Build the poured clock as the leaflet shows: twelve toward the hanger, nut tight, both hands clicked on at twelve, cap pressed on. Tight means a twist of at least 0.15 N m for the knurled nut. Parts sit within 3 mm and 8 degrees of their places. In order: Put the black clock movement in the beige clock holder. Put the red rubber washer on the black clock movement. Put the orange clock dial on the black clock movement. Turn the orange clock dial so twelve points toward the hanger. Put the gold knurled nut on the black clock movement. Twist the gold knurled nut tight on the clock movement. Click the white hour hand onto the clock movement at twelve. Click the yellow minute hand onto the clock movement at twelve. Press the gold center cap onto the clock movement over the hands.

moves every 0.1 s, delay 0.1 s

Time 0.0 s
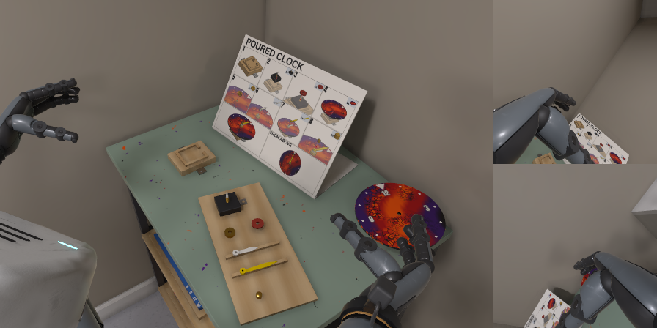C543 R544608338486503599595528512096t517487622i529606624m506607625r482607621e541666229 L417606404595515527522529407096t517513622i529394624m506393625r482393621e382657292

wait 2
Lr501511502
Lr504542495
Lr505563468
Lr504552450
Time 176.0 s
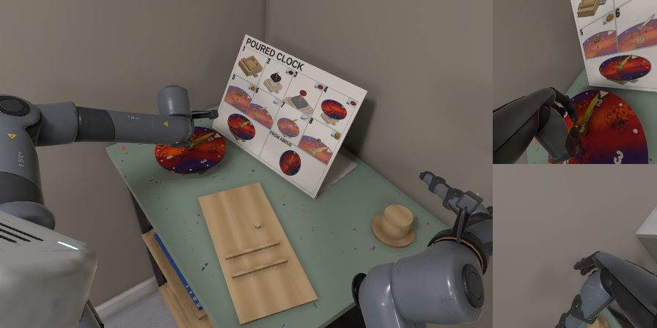C543 R580606354505515599597521492096t517487622i529606623m506607625r482607621e554655243 L457676467500600500516500401001t517467607i525444609m506456568r487459560e402598379

L499501501
L498501500
L498501499
L499501498
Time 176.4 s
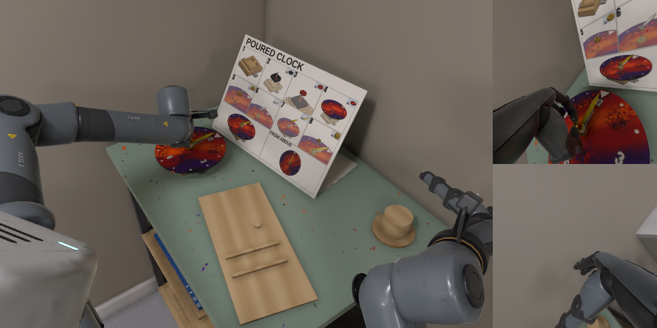C543 R580606354505515599597521492096t517487622i529606623m506607625r482607621e554655243 L457676467500600500516500401001t517467607i525444609m506456568r487459560e402598379

hold
L500502498
L501502498
L501501498i500504499m500500501
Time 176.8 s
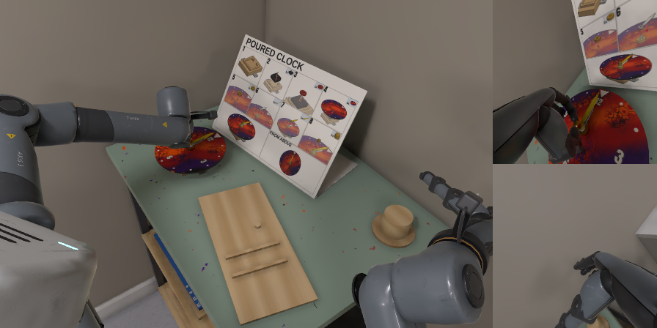C543 R580606354505515599597521492096t517487622i529606623m506607625r482607621e554655243 L457676466500600500516500401001t517467607i525443609m506456568r487459560e402598379

L502501499500500500500t502497499i500504498
L502501500m500500499r500499499
hold
L502501501i500504498m500499498r500499498
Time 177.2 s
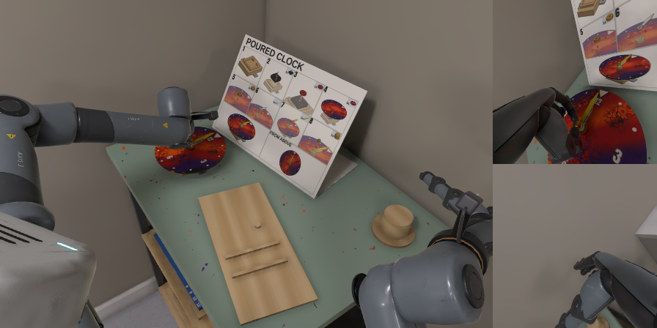C543 R579606354505515599597521492096t517487622i529606623m506607625r482607621e554655243 L457676466500600500517500401001t518467607i525444609m506456568r487458560e402598379

L501501502t501496499
Lm500500499
L499501501
L498501500
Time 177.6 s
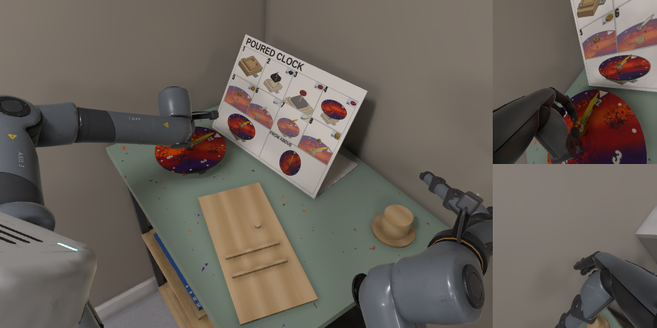C543 R580606354505515599597521492096t517487622i529606623m506607625r482607621e554655243 L457676467500600500516500401001t518467607i525444608m506455566r487458558e402598379

hold
hold
hold
hold
hold
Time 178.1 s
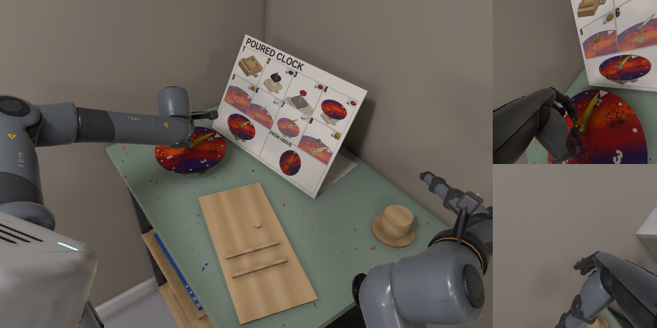C543 R580606354505515599597521492096t517487622i529606623m506607625r482607621e554655243 L457676467500600500516500401001t518467607i525444608m506456566r487458558e402598379

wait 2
Lt500498500i500502499
Lt500499500i500501500
Lt500501500i500499500
Lt500502500i500498500
L500501500t500503500i500497500
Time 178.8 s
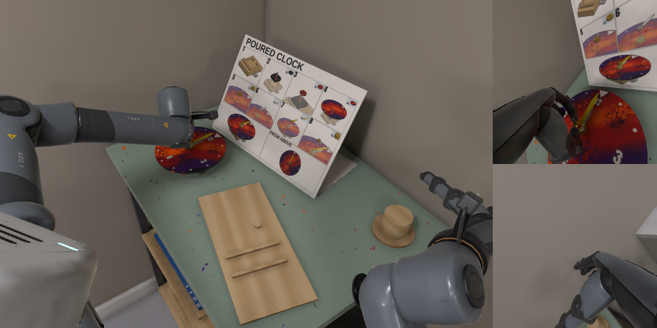C543 R580606354505515599597521492096t517487622i529606623m506607625r482607621e554655243 L457676467500600500516500401002t517468607i525443609m506456566r487458558e402598379

Lt500503500i500497500
Lt500504500i501493500m500500503r500501503
Lt500502500m500500506r500501505
Lm500500506r500501506
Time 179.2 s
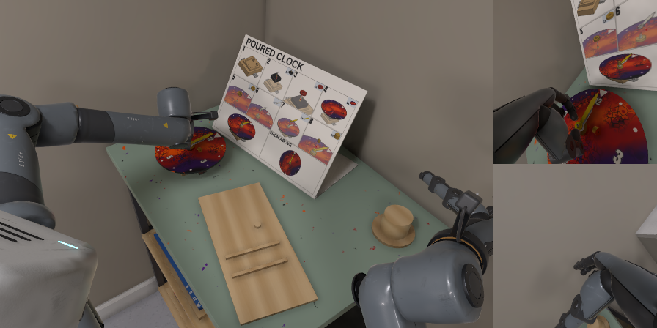C543 R580606354505515599597521492096t517487622i529606623m506607625r482607621e554655243 L457677467500600500517500401008t517471607i525439609m506456566r487458559e402598379

Lm500500505r500501505
L500499500m500500503
Lm500500502r500500502
L500498500r500500501
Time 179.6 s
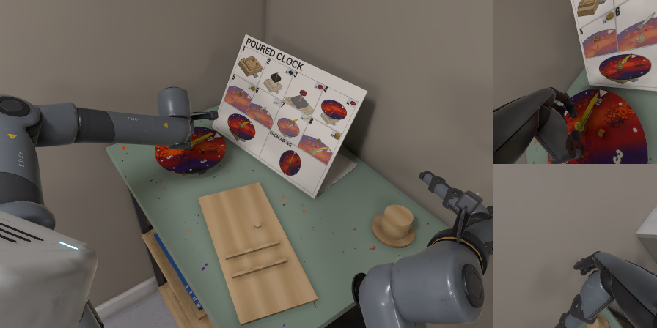C543 R580606354505515599597521492096t517487622i529606623m506607625r482607621e554655243 L457676467500600500516500401010t517472607i526435609m506456573r487460565e402598379

L500495500m500500501
L499493500
L499493500
L499494500
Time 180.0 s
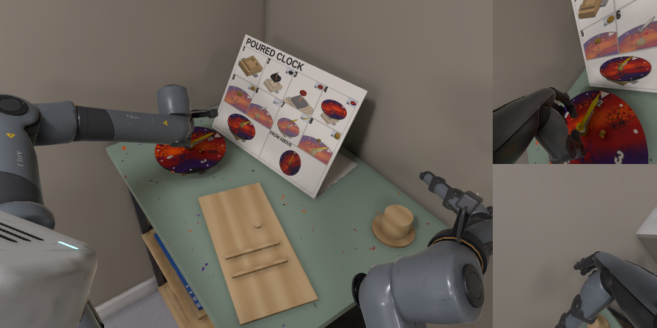C543 R580606354505515599597521492096t517487622i529606623m506607625r482607621e554655243 L457675467500600500516500401010t517472607i526435609m506456575r487460566e401597379

hold
hold
hold
hold
hold
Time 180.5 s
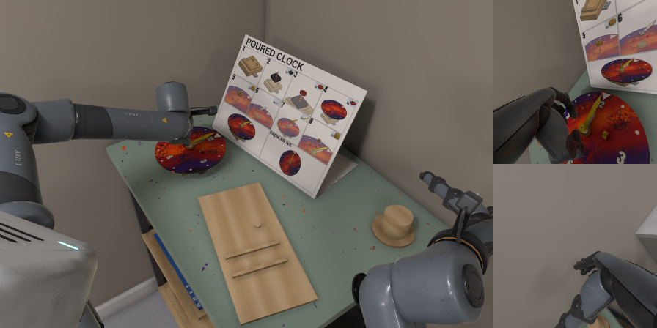C543 R580606354505515599597521492096t517487622i529606623m506607625r482607621e554655243 L457673467500600500516500401010t517472607i526435609m506456575r487460566e401597378

L502499499500505500500t500501500i500499500
L504498498500512500500
L505496497500516500500
L506496496500518500500
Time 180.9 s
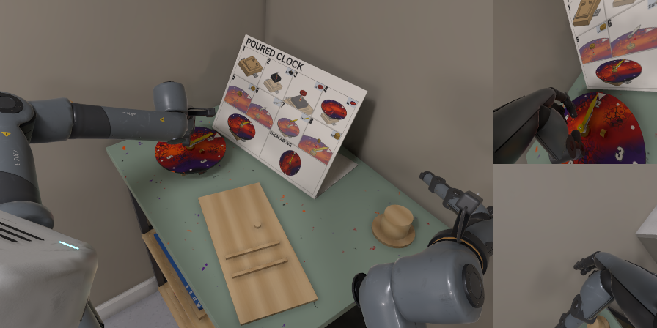C543 R580606354505515599597521492096t517487622i529606623m506607625r482607621e554655243 L458673466500600500505500400011t517473607i526434609m506456575r487460566e400596378

L507496496500519500500
L507497496500519499500
L506498497500519499500
L506502496500519500500
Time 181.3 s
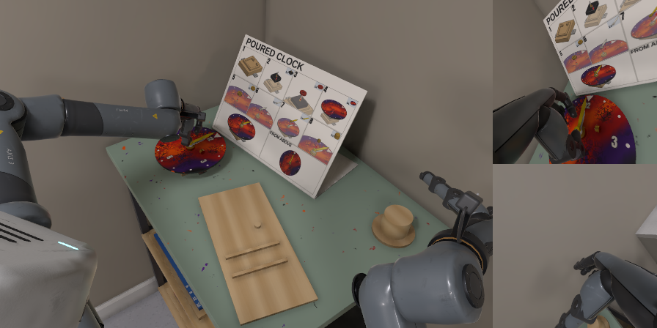C543 R580606354505515599597521492096t517487622i529606623m506607625r482607621e554655243 L461671465500600500477500403012t517473607i526434609m506456575r487460566e398593377

L506504496500519500500
L506504497500518500500
L506504497500517500500
L505504497500514500500
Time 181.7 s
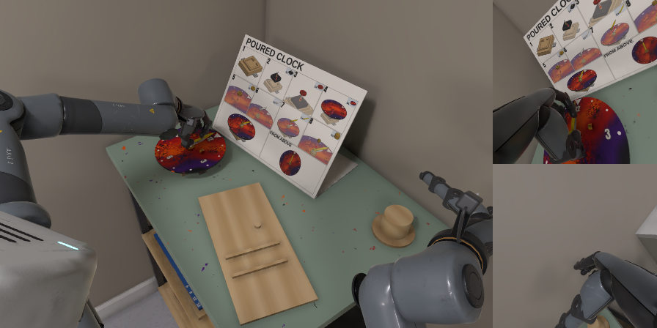C543 R580606354505515599597521492096t517487622i529606623m506607625r482607621e554655243 L463673463500600500451500413012t517473607i526434609m506456575r487460566e398593376

L504503498500511500500
L503501498500508499500
L502500499500505500500
L500500500
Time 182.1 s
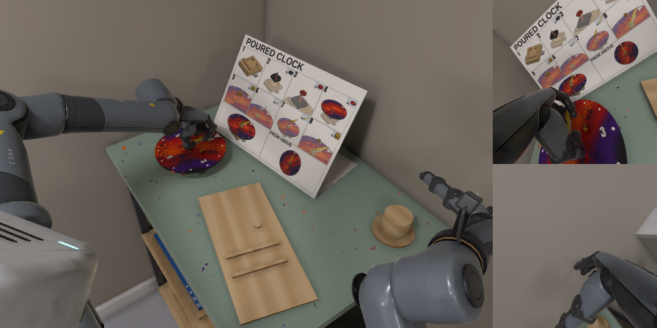C543 R580606354505515599597521492096t517487622i529606623m506607625r482607621e554655243 L465674462500600501439501421012t517473607i526434609m506456575r487460566e399594377

hold
hold
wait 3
L500509498499502500500
L501518497499503500500
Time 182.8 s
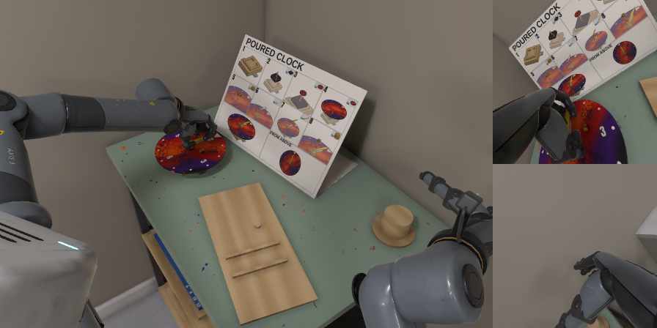C543 R580606354505515599597521492096t517487622i529606623m506607625r482607621e554655243 L465674462500600501438500422012t517473607i526434609m506456575r487460566e399594377

L502519498500502500500
L501514499
L500508500
hold
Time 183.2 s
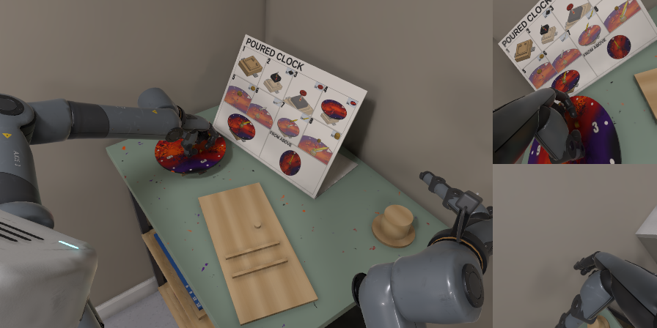C543 R580606354505516599597521492096t517487622i529606623m506607625r482607621e554655243 L466681462500600500435500424012t517473607i526434609m506456575r487460566e400597378

hold
hold
Lt500495500i500504500
hold
Li500504500
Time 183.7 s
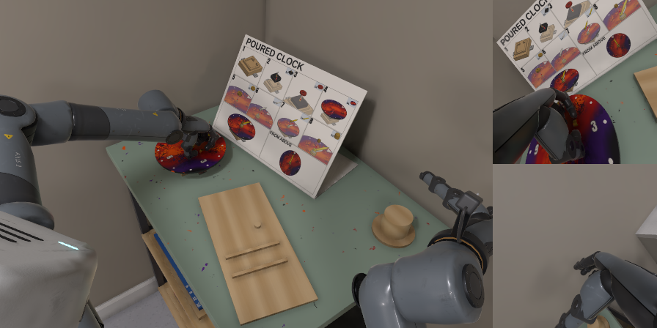C543 R580606354505515599597521492096t517487622i529606623m506607625r482607621e554655243 L466682462500600500435500424011t517472607i526435609m506456575r487460566e400598378

Li500505500
hold
Lt500499500i500505500
Lt500498500i500505500
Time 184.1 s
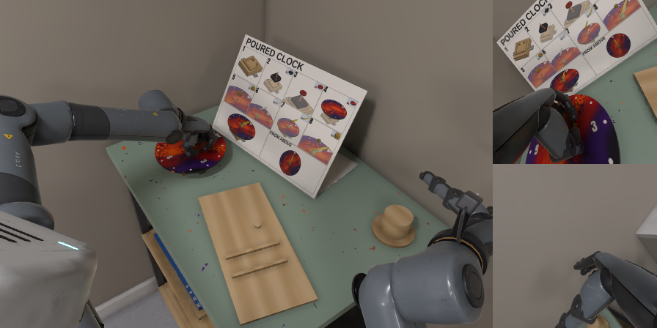C543 R580606354505515599597521492096t517487622i529606623m506607625r482607621e554655243 L466682462500600500435500424003t517468607i525441609m506456575r487460566e400598378

Lt500497500i500505500
Lt500500499i500501499
Lt501498498i500502498m500500497r500500498
Lr500500497
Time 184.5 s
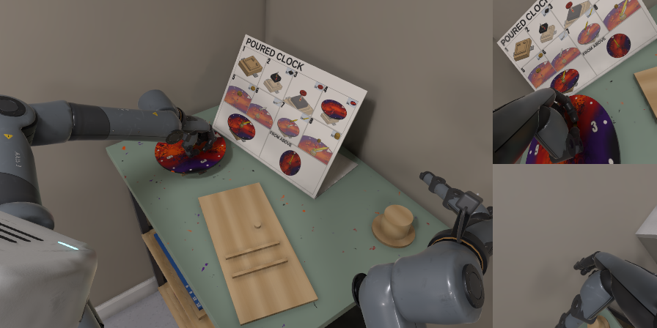C543 R580606354505515599597521492096t517487622i529606623m506607625r482607621e554655243 L466682462500600500435500424001t517468608i525444609m506456575r487460566e400598378

Lt501496499i500504499m500500497
L500499499m500500497r500500497
L500498499m500500497r500500497
L500497500t500496499m500500497
